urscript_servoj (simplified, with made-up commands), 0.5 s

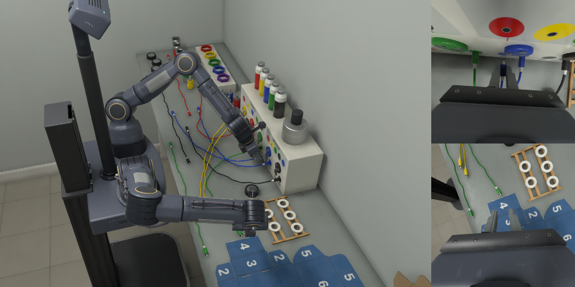R joints 92 43 75 89 -33 75 -91, 385 -455 159, 13 45 -88, 96 -28 0, 24. L joints -20 62 9 83 -72 37 78, 595 -30 59, 47 -1 -89, -2 -100 0, 12. Torso joints 584. Base. Camera 19 -1293 1301, 22 73 -65, 96 -29 0
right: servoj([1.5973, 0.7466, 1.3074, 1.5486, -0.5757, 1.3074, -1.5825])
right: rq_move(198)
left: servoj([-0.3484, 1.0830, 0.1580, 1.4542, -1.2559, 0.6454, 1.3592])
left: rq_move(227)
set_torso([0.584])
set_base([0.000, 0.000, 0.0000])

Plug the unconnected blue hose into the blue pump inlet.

right: servoj([1.5915, 0.7489, 1.3040, 1.5445, -0.5774, 1.3088, -1.5809])
left: servoj([-0.3260, 1.1327, 0.1694, 1.3378, -1.2232, 0.6673, 1.2752])
left: rq_move(254)
set_base([0.000, 0.000, 0.0001])
